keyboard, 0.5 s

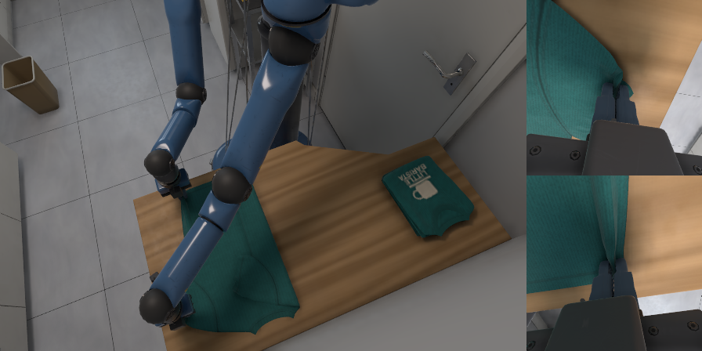R -314 973 402, 0 100 0, -93 0 -37, 6. L -268 972 36, 0 100 -3, -93 -1 -37, 6. Base. Camera 987, -4 90 43, 100 4 0

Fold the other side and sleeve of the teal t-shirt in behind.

R> d5 w1 L> d4 w2 z2
